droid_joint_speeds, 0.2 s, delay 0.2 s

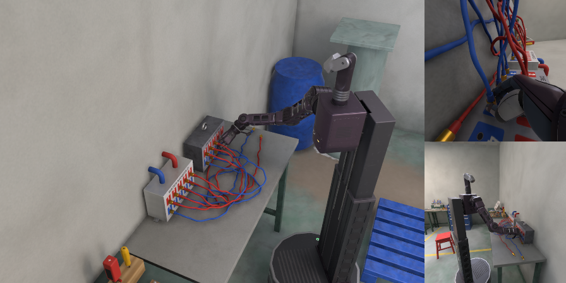R joints 8 37 5 61 86 -45 -123, 495 -424 50, 58 -32 -75, 47 88 -1, 11, tips 17 32 102, 21 55 106, 6 55 106, -9 36 47, -18 35 43. Torso joints 816. Base. Camera 683 1366 1508, -6 -78 -62, -99 10 -3

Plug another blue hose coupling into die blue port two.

[-0.03, 0.00, 0.00, 0.06, -0.03, 0.02, 0.05, 0.73, -0.004, -0.032, 0.003, -0.002, 0.028, -0.004, 0.000, 0.028, -0.001, 0.000, 0.000, 0.000, 0.000, 0.000, 0.000, 0.000, 0.001, -0.001, 0.00]
